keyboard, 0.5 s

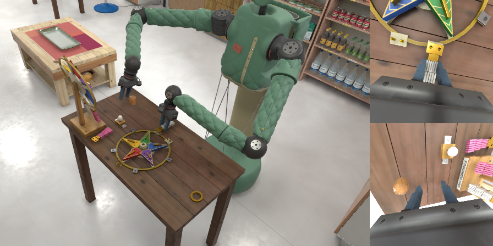R -265 1051 1381, -24 96 -17, -49 -27 -83, 47. L -28 1129 1232, -20 96 -20, -71 0 70, 27. Base. Camera 1159, 5 66 75, 100 -8 0

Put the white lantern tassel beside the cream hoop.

L> f12 x2
